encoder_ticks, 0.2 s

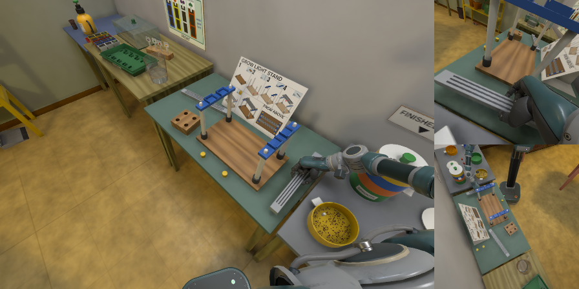R joints 12 79 -53 75 146 -41 -74, 379 -439 52, -16 26 -95, 87 50 -1, 17, tips 15 25 124, 15 70 125, 6 44 67, -10 40 60, -21 39 54. Torso joints 783. Base. Head -15 52. Camera 124 -26 737, 59 -16 -79, -26 -97 0
2188,2948,1450,2904,3704,1576,1209,17,15,25,124,15,70,125,6,44,67,-10,40,60,-21,39,54,783,0,0,2048,1878,2640

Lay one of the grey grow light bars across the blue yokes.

2186,2972,1455,2929,3708,1576,1223,2,16,43,120,17,54,120,6,44,65,-10,40,58,-21,40,52,783,0,0,2048,1878,2640
